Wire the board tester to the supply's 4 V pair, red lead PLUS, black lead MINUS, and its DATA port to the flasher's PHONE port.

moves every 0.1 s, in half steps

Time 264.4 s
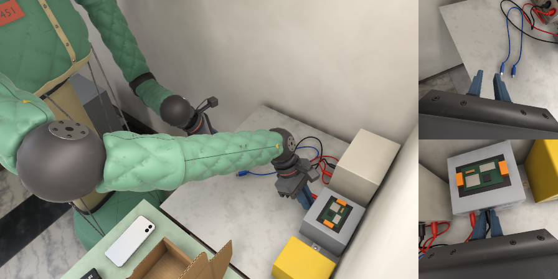C548 R554692351542583465436500423010e437579316 L495683407556582513523500403024e412689503

hold
R498496499498500496500
R496496502
hold
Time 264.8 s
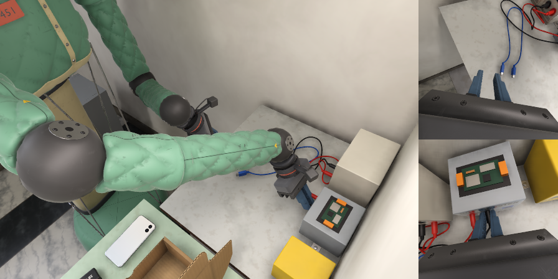C548 R554692351544582464436500423010e437579316 L495683407556582513523500403024e412689503

hold
hold
R496496502500500500516
hold
hold
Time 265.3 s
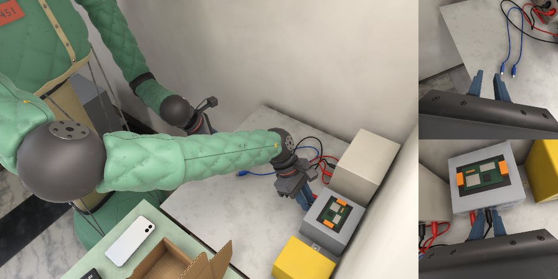C548 R554692352544582464436500423026e437579316 L495683407556582513523500403024e412689503

hold
R496496499 L498498499
R492490504 L503496492501504496500
R484480508500502500500 L509494482503508490500
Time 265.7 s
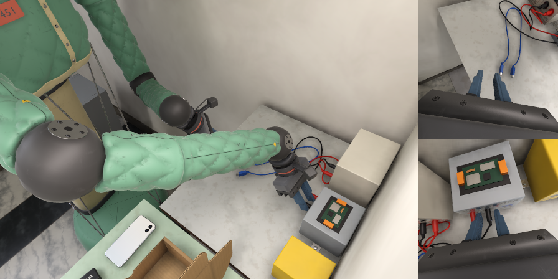C548 R553691352544582464436500423026e437579316 L496683406558581512521500402024e412689503

R473464513500504500500 L517488467507516480500
R462452514500510500500 L521486451508520476500
R446440505502526501500 L515500439501510488500
R434434491502542501500e490468480 L501522434494494508500
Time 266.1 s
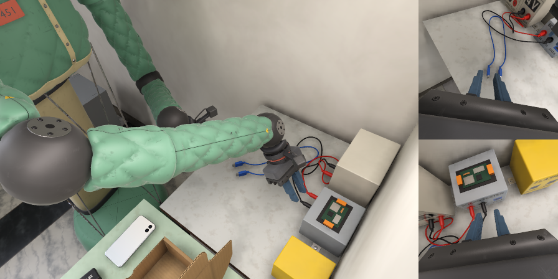C548 R545681354539583459426501432026e435573312 L499683396566574509513501401024e419688502

R423424473500556500500e490466480 L495532436494486518500
R417422468500564500500e485470477 L493532445495486516500
R415420464500568503500e482476474 L494522461496490512500
R412422468500570503500e481482476 L495514476498492509500e495500456
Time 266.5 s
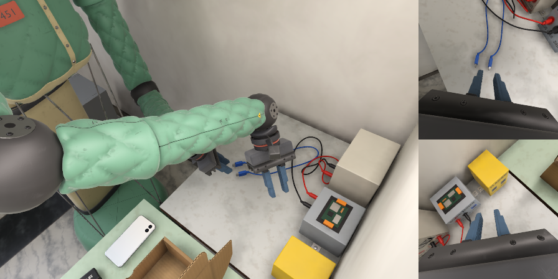C548 R530668348521583448406501465026e431565305 L499689387557581512521500402024e417689487

R417420468499568502500e479482475 Le499492474
R420426473499564502500e479486477 L498498499
R433442480500554503500e481494479 Le505500494
R447450484502544501500e486498485
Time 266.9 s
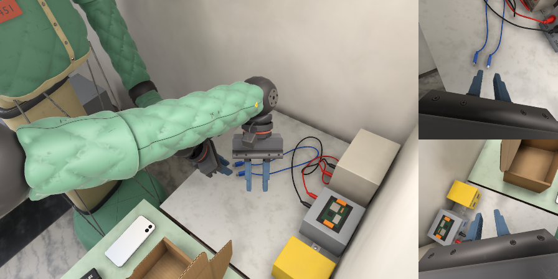C548 R513652342494583445401501511026e426560299 L498689385556582513523500403024e416687485

R464472488500530500500e490504490 Le507510490
R479476492500518500500
R488492499499508502500
hold
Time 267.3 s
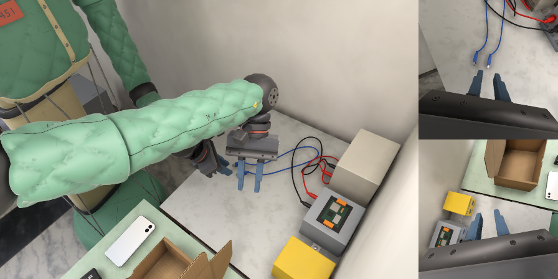C548 R510648341488583446403501523026e424559296 L499689385556582513523500403024e416688484

R498496503
hold
hold
hold
R500498503
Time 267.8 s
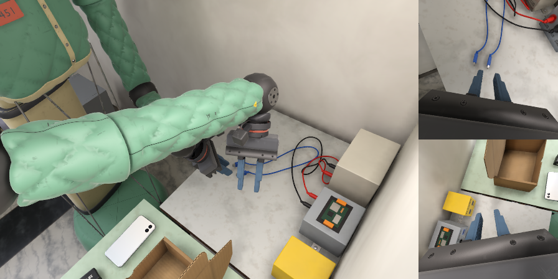C548 R509648341488583445403500523026e424559296 L499689385556582513523500403024e416688484

L499498504
R500498503
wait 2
R498498503
L502500501
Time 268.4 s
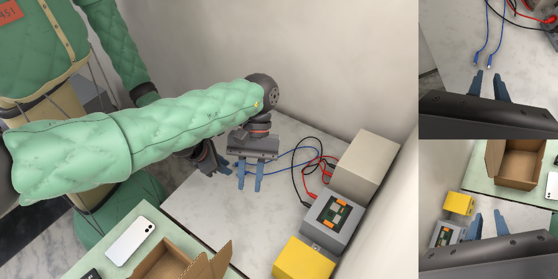C548 R510649341488583445403500523026e424559297 L499689386556582513523500403024e416688485

L508504503
R499496502 L518512506
L528522509
L530530510
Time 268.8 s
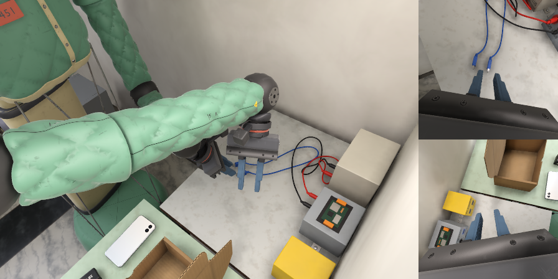C548 R510649341488583445403500523026e424559297 L501692386556582514523500403024e417688486

L521532508
L511530506
L505524504
L502514501
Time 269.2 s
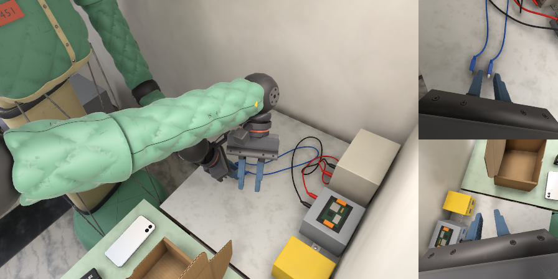C548 R510649341488583445403500523026e424559297 L506699387556582514523500403024e418688488

hold
hold
L497498500498500499476
hold
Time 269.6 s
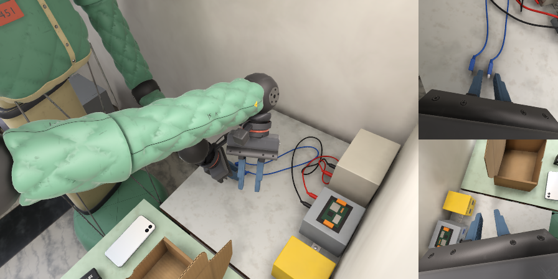C548 R510649341488583445403500523026e424559297 L506700387556582513523500403021e418688488

hold
L499496502
hold
hold
R498498506500504500503 L499488502
